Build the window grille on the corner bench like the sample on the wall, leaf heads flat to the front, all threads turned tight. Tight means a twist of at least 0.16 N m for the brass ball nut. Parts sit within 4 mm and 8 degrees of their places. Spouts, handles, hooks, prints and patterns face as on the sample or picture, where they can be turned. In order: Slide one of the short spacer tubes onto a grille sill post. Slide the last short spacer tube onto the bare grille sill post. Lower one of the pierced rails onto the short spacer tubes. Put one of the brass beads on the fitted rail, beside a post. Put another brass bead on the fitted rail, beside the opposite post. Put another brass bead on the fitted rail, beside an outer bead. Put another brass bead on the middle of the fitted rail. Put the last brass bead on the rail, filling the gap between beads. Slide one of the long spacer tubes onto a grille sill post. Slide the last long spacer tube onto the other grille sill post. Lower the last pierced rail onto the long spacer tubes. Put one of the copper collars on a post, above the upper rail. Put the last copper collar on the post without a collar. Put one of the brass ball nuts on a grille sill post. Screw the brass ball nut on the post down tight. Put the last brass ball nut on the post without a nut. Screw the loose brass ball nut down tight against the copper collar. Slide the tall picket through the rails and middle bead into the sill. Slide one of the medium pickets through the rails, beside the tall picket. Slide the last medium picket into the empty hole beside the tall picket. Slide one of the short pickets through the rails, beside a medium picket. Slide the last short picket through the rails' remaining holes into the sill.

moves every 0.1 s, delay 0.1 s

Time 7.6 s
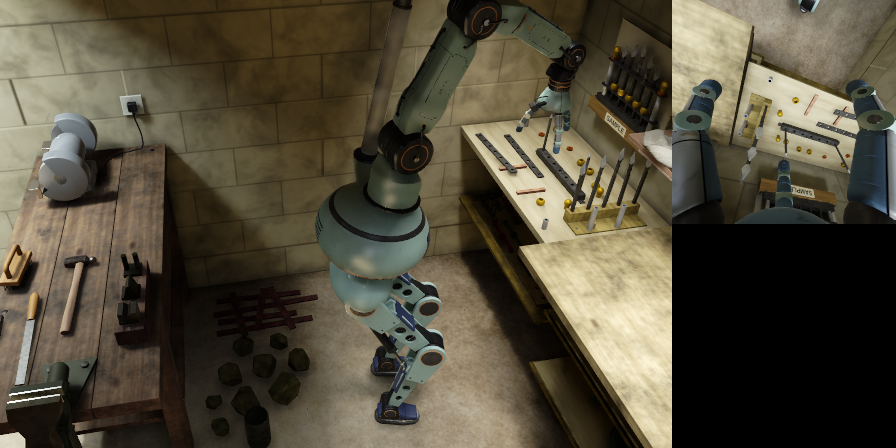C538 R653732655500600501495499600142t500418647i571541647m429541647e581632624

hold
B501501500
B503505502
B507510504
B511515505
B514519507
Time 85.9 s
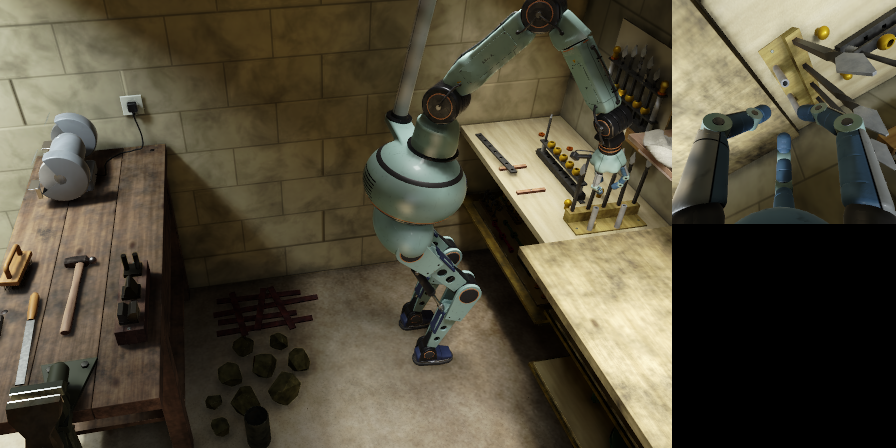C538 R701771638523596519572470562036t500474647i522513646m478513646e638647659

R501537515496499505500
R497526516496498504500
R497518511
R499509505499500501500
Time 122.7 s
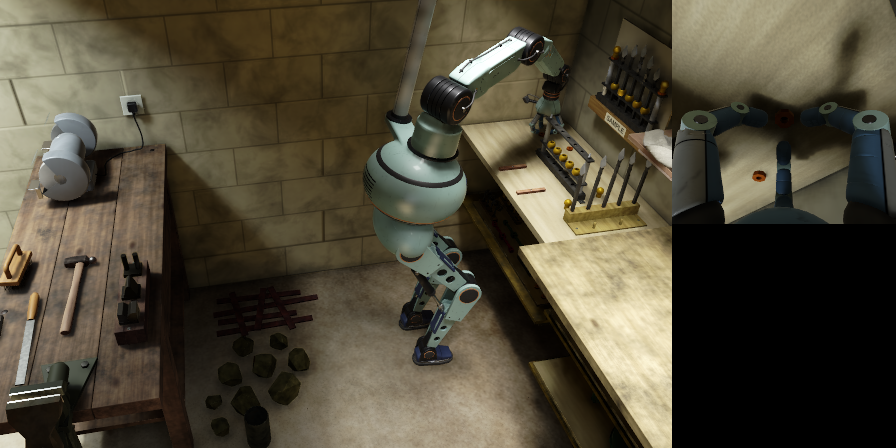C538 R701813796499600501589500545039t500472632i524513633m476514633e651704743

R500505500t500506499i496498498m504498498
R500502500t500502500i497499499m502499499
Ri500500501m500500501
Ri502501501m499501501
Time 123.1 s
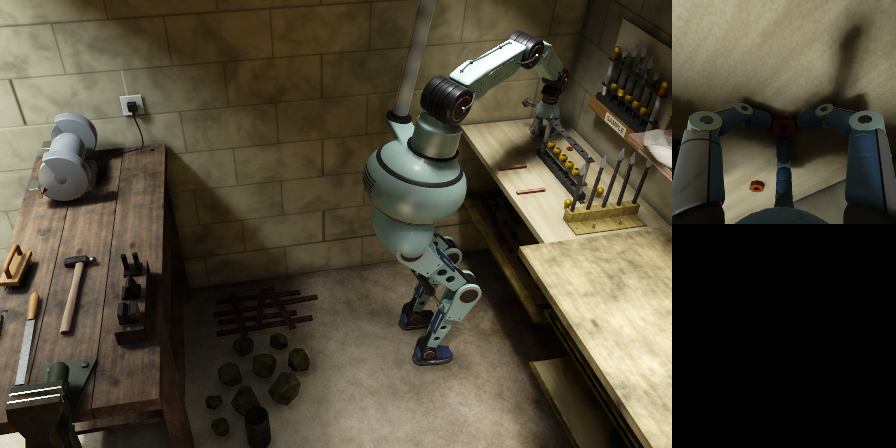C538 R701815796500600501589500545033t500475632i521512632m479512632e651705743

Rt500505501i496497501m504498501
R500501500t500512500i490494500m510494500
Rt500512500i489494500m510494500
R500502500i493496500
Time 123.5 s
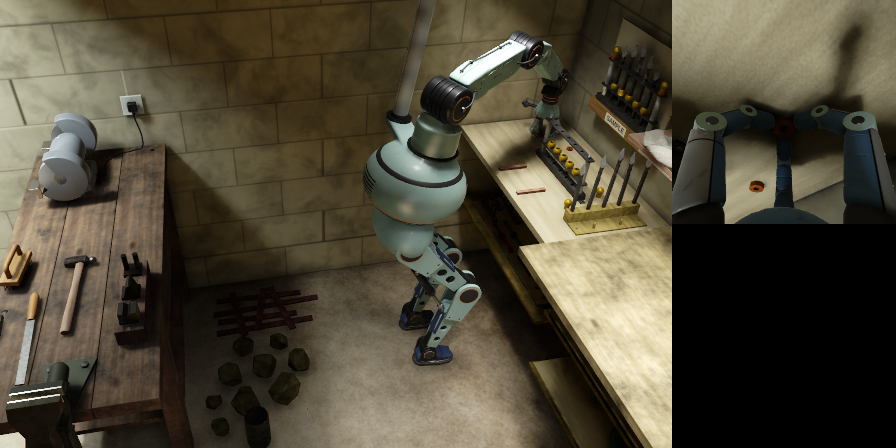C538 R701815796500600501589500545020t500483633i515509633m484509633e651705743

Rt500498498i498499497m502499497
Rt500500496i496498495m505498495
Rt500501496i495497494m506497494
Ri495498497m505498497
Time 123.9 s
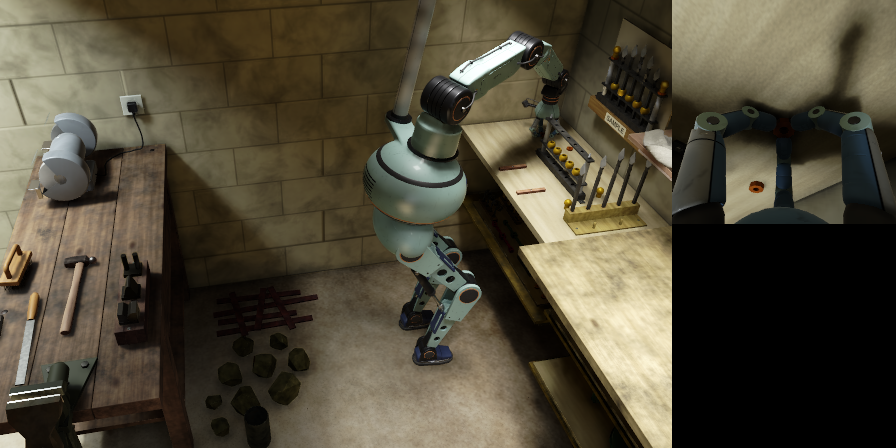C538 R701816796500600501589500545020t500482631i515508632m484509631e651705743

Rt500502499m504498498
R500500500
R500495500
R500487499
R499475495500498500500
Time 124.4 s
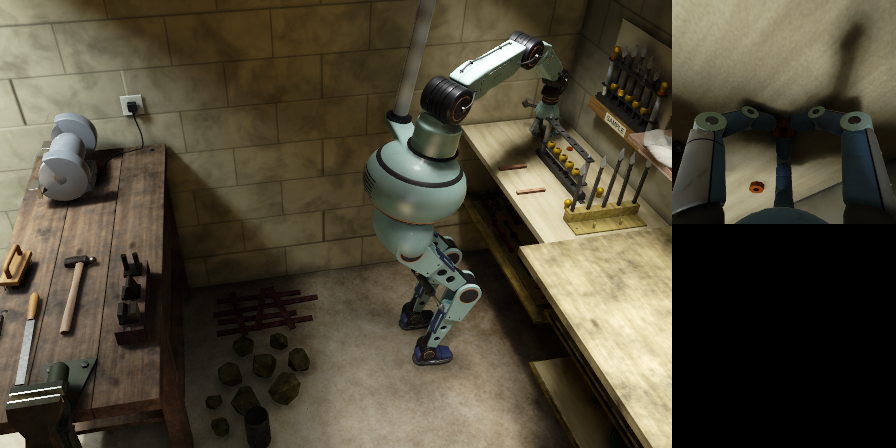C538 R701814796500600501589500545020t500482631i515508632m484509632e651703743

R497464491500495500500
R496456485500492500500
R496453482500491500500
R495453479500490500500
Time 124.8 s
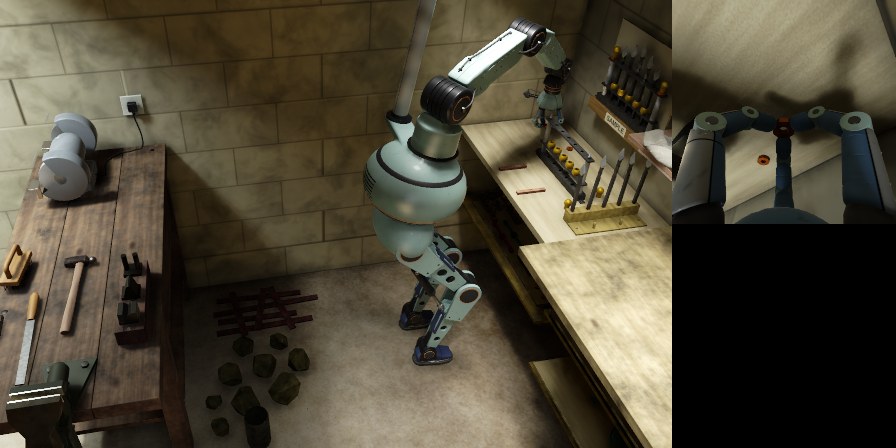C538 R700798791500600502585499552020t500482631i515508632m484509632e649685737

R494454477499490501500
R494455475499490501500
R494457474500491500500
R493459472500492500500
